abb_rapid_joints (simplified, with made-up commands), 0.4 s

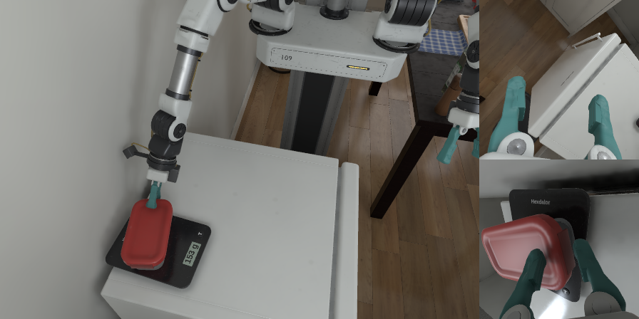R joints 21 63 2 81 6 4 54, 601 -361 89, 50 -15 -85, -86 -20 -47, 32. L joints 3 13 -11 116 5 26 13, 490 274 302, 40 9 -91, 47 -87 12, 72. Torso joints 795. Camera 1021 -50 798, -64 -14 -76, -23 97 1
T_ROB_R: MoveAbsJ [20.6,62.8,1.8,81.3,5.9,4.3,54.5], v10, fine, tool0;
T_ROB_R: g_MoveTo 32.4;
T_ROB_L: MoveAbsJ [2.6,13.2,-10.7,116.4,5.2,26.2,13.2], v10, fine, tool0;
T_ROB_L: g_MoveTo 72.0;
Set_torso [795.3];

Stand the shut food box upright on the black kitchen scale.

T_ROB_R: MoveAbsJ [20.4,57.2,1.5,85.0,6.2,6.2,54.5], v80, fine, tool0;
